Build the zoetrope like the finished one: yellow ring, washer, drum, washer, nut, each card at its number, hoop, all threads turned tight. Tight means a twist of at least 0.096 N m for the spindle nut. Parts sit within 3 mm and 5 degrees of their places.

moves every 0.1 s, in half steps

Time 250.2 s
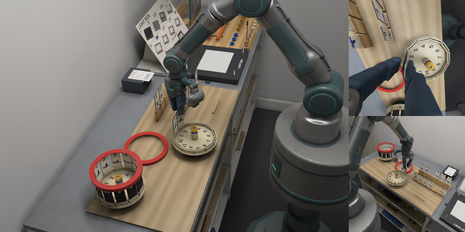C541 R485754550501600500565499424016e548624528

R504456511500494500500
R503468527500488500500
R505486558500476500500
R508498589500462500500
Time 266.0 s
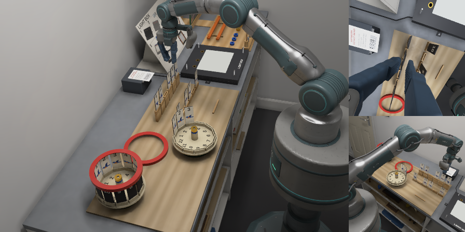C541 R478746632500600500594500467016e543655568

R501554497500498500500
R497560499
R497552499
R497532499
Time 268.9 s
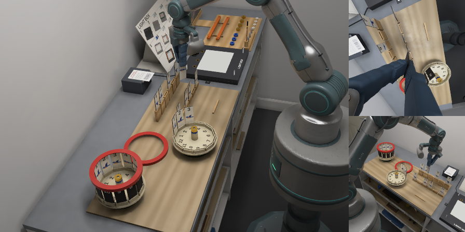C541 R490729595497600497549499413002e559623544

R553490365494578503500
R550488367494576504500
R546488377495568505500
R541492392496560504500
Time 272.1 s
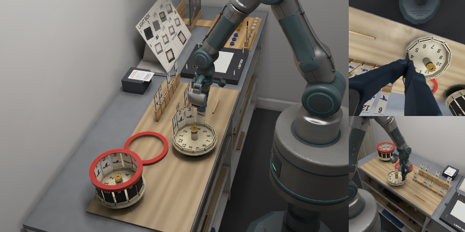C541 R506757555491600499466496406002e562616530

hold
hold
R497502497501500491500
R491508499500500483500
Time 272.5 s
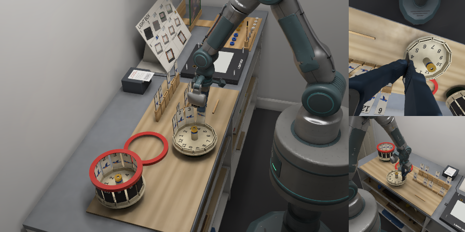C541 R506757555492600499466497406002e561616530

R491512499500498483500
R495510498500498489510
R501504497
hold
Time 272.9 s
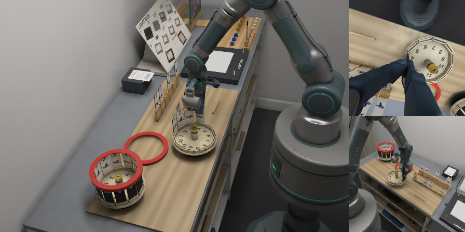C541 R504759555501600499466500406008e556620531

hold
hold
hold
hold
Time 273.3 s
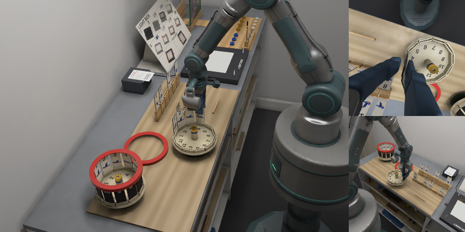C541 R504759555501600499466500406016e556620531

R501484496
R500468494
R501452496
R502448499
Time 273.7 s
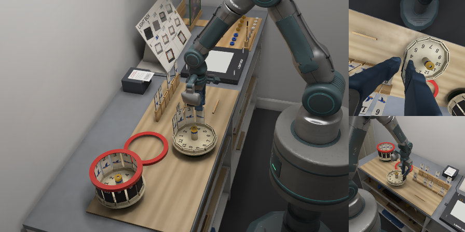C541 R504753554501600499466500406016e559617529

R501456508500492500500
R497470522500480500500
R495486553500458500500
R492496581500436500500
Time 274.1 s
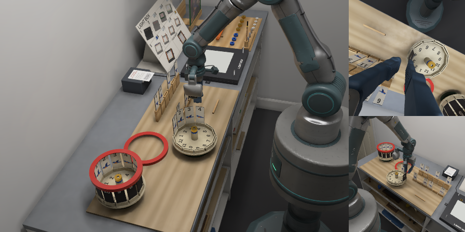C541 R503748561501600500486500401016e562616529

R489504606500416500500
R487504619500404500500
R484504625502398500500
R487504625502398500500
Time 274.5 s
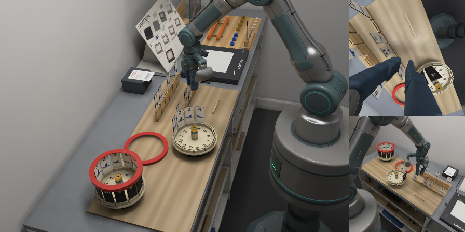C541 R500749585501600499550499413016e558622541

R487504615502406501500
R487502606502414501500
R489500586501430501500
R494502568501444502500
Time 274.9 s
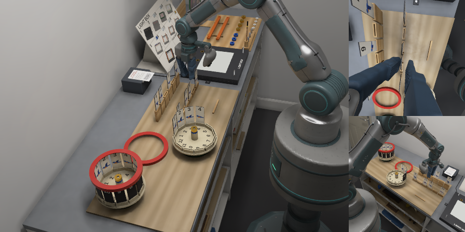C541 R497750606501600499588499452016e555630553

R496508544503462501500
R498516528503476501500
R499520509503488501500
R501518502
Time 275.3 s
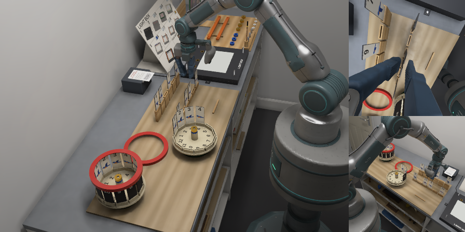C541 R496754611500600500594500467016e553635558

R501510497
R501504497
hold
hold
hold
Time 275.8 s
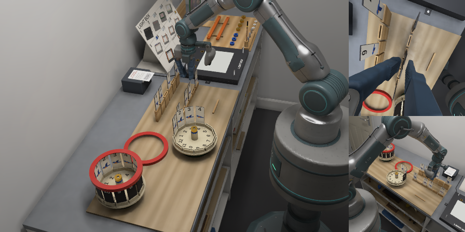C541 R496755611500600500594500467016e553635558

R502514499
R502534499
R502556499
R502564499500498500500
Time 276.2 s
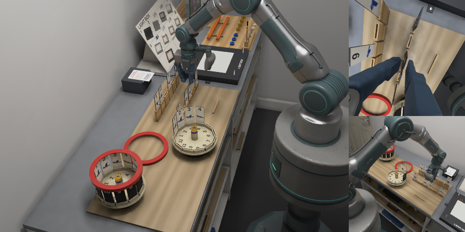C541 R496763611500600500594500467016e551639560

R502556499
R500536500
R498512501
hold
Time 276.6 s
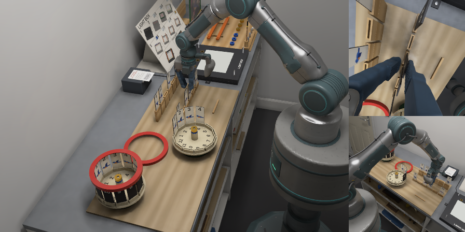C541 R496770612500600500595500467016e548643562

hold
R501496497500500500484
hold
hold
hold
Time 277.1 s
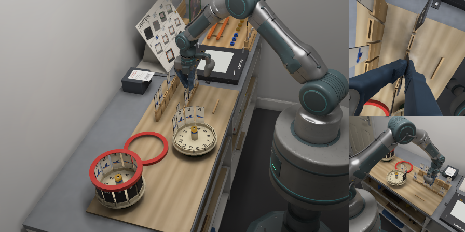C541 R495770612500600500595500467002e548644562

hold
hold
R503482497
R504466499
R504444499
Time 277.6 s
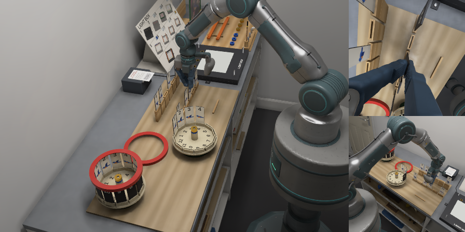C541 R496767611500600500595500467002e549642562

R502430499
R501408497500502500500
R501394491500506500500
R510396469498526501500
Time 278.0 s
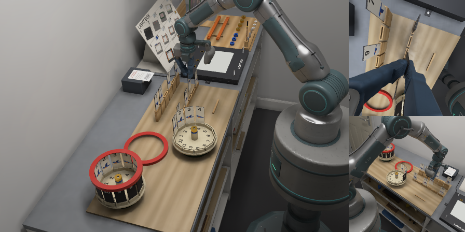C541 R496751611500600500594500466002e554634557

R517412443498550501500
R526432413496578500500
R530446394494596501500
R534456383494604502500
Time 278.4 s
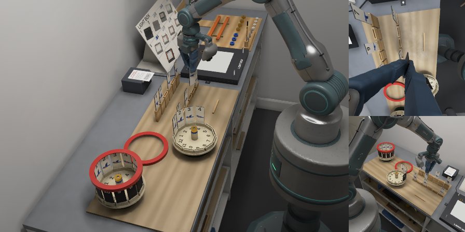C541 R500737596499600499567500426002e562621545

R534460382494606503500
R535460383495608504500
R534460385493608506500
R533460386495604505500
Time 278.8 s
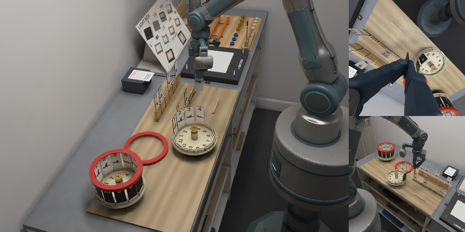C541 R507729573494600499499499400002e574610529

R531462392496598506500
R529470405499588504500
R525480418500574504500
R518512437499558503500
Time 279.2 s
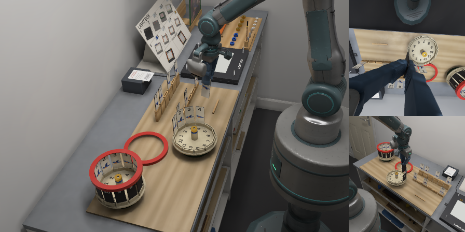C541 R513723554491600503442497419002e587605517

R513546453500544503500
R509584471498528501500
R507602482499516501500
R505598491
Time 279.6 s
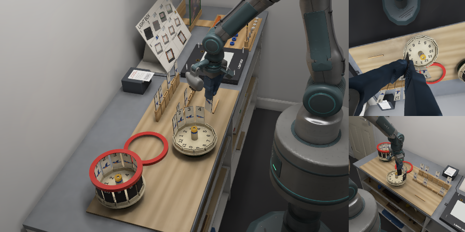C541 R514738547491600504425496434002e581606518

R505578497
R504552498
R504530498
R501512498
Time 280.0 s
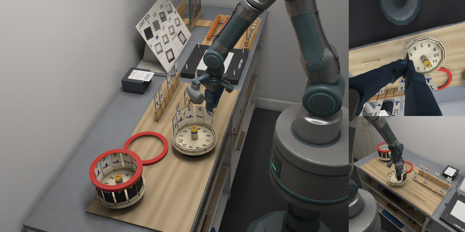C541 R514750547491599504424496435002e572610522

hold
R501500498
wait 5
R503498500
hold
hold
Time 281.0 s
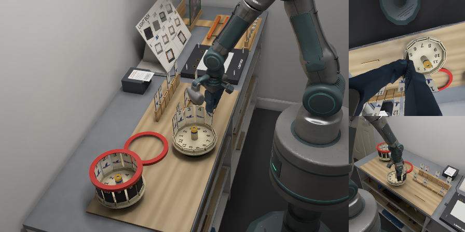C541 R514751547491599504424496435002e571610522

hold
R502510504499502502500
R502520507497502503500
R500522506
R502514501
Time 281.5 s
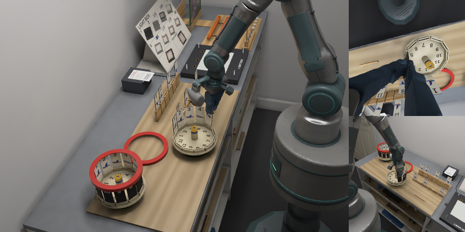C541 R514754548489599503424494436002e568611524

R506506500
R508502499
R507500498500502500500
R505500494500504500500
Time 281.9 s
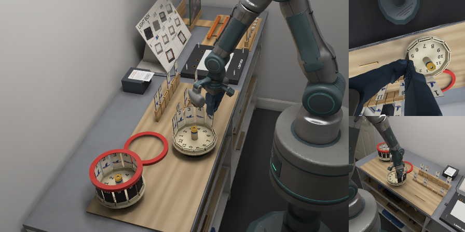C541 R515756548489599503424494436002e568612525

R501504493500502497500
R498506496501500496500
R498506499
hold
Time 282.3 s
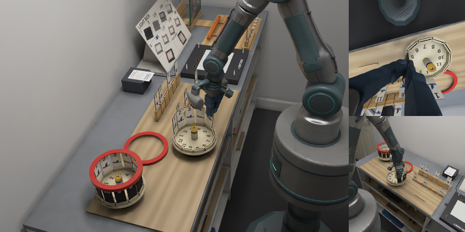C541 R515757548492600503423496437002e566613525

hold
hold
hold
R497504500496500492500
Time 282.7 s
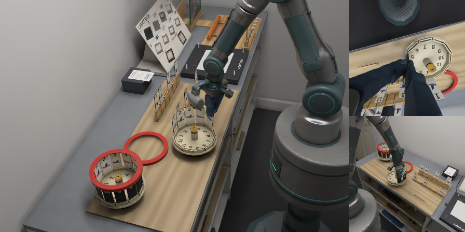C541 R515757548492600503423496437002e566613525

R492508504491498485500
R491512505491498485500
R495510503494498492510
hold
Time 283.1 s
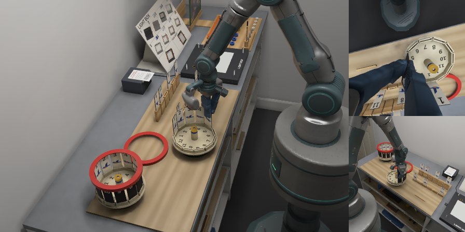C541 R513760549500600498423499436002e560616528

hold
R501496498502500501500
hold
R501498498
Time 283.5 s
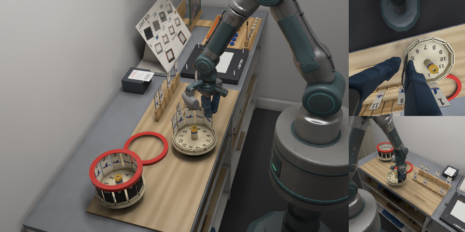C541 R513760549500600498424499436016e560616528

hold
hold
R500484497
R498468496
R498452496500498500500
